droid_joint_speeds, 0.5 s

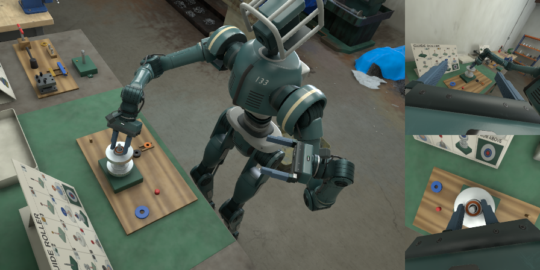R joints 62 29 -57 89 -123 82 16, 586 -112 166, 38 23 -90, 53 -85 0, 39. L joints 5 38 54 132 -65 84 -15, 328 307 423, 62 -78 -7, -78 -62 6, 110. Torso joints 481. Base. Camera 918 606 1095, -50 -48 -72, -79 59 15

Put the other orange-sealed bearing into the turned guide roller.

[-0.01, 0.00, -0.01, 0.00, -0.01, -0.02, 0.00, 0.74, 0.00, 0.00, 0.00, 0.00, 0.00, 0.00, 0.00, 0.00, 0.000, 0.000, 0.000, 0.000]
